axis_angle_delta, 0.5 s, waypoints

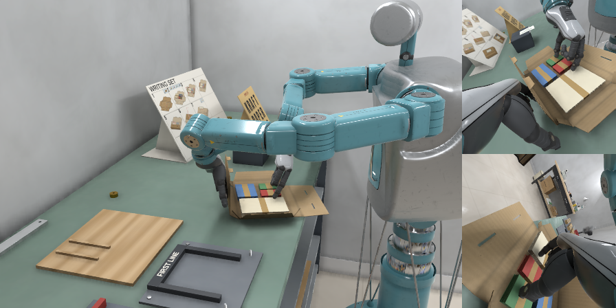R 439 150 30, 34 6 -94, -19 98 -1, 49, tips 17 3 125, 15 91 125, 6 44 74. L 559 289 53, -28 18 -94, -17 96 24, 57, tips 15 3 124, 15 -95 125, 6 -44 74. Base. Camera 336 1349 583, 18 -92 -35, -98 -19 -1

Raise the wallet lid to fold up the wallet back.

right position: 0.1 -0.1 -0.4; rotation: 0.87 0.49 -0.03 0.4; gripper: 4.9; thumb: 0.2 0.0 -0.1; index: 0.0 0.0 0.0; middle: 0.0 0.0 0.0
left position: -2.2 -0.4 0.6; rotation: -0.69 0.52 -0.50 0.2; gripper: 5.7; thumb: 0.0 0.0 0.0; index: 0.1 -0.1 0.0; middle: 0.0 0.0 0.0
base: 0.0 0.0 0.0
